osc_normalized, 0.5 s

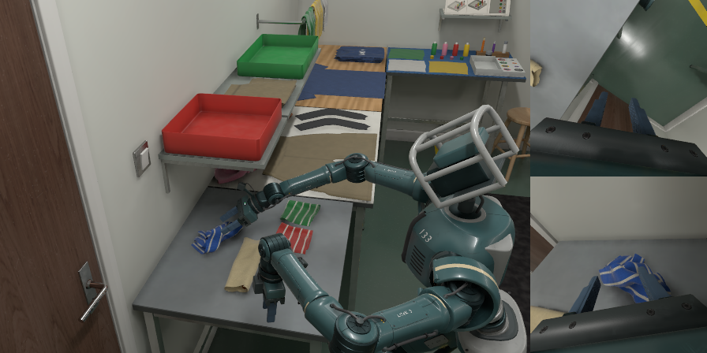R 761 -184 81, 79 31 -53, 35 -94 -1, 67. L 497 236 141, 7 4 -100, -44 90 1, 39. Base. Camera 261 1128 1095, 22 -83 -51, -97 -24 -3

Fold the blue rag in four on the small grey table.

[0.146, 0.053, -0.105, -0.012, -0.004, 0.000, -0.17, 0.000, 0.000, 0.000, 0.000, 0.000, 0.000, 0.29, 0.000, 0.000, 0.000]
